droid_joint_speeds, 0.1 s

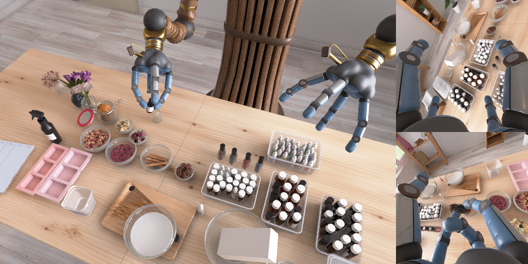R joints 66 12 -68 127 20 -75 156, 721 -199 253, 79 24 -56, -41 -47 -78, 65, tips 0 -110 179, 18 0 180, 0 -25 113, -17 -1 180. L joints 83 75 -92 126 -116 49 -73, 691 306 348, 65 -39 -65, -50 -86 1, 195, tips 0 110 179, 110 0 179, 0 -110 179, -110 0 179. Torso joints 395. Camera 1246 182 921, -56 -22 -80, -36 93 -1

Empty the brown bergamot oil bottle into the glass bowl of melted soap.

[-0.66, 0.51, 0.08, -0.60, -0.38, 0.48, 0.50, 0.67, 0.000, 0.000, 0.000, 0.000, 0.000, 0.000, 0.000, 0.000, 0.000, 0.000, 0.000, 0.000, 0.00, 0.00, 0.00, 0.00, 0.01, 0.00, 0.00, 0.00, 0.000, 0.000, 0.000, 0.000, 0.000, 0.000, 0.000, 0.000, 0.000, 0.000, 0.000, 0.000, -0.002]
